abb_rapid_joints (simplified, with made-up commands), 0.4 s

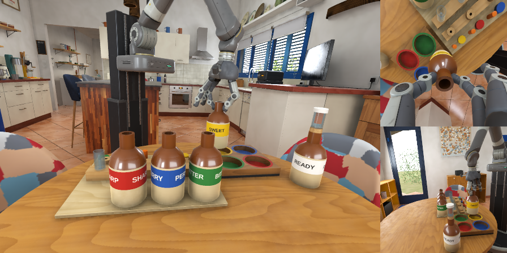R joints 0 40 -5 106 -7 43 158, 580 -32 241, -5 0 -100, -100 -7 5, 28, tips 0 -26 175, 30 94 177, 0 25 178, -30 94 177. Torso joints 887. Camera 936 -707 348, -58 77 -26, 79 61 5
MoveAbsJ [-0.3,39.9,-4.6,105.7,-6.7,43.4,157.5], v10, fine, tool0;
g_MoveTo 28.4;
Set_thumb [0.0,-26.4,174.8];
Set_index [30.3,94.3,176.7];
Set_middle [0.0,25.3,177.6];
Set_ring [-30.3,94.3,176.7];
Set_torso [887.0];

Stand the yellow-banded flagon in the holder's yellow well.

MoveAbsJ [-6.6,41.2,-8.7,104.9,-2.2,42.9,156.7], v80, fine, tool0;
g_MoveTo 13.4;
Set_thumb [0.0,13.0,153.5];
Set_index [30.3,94.2,176.8];
Set_middle [0.0,-32.7,138.6];
Set_ring [-30.3,94.2,176.8];
